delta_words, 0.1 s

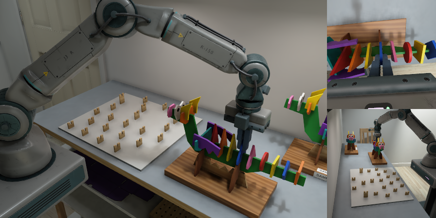R 216 481 661, 0 100 0, 79 0 -61, 5. Base. Camera 653, -1 48 88, 100 2 0

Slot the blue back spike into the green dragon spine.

R down 4 ccw 1 close 5 B500500500
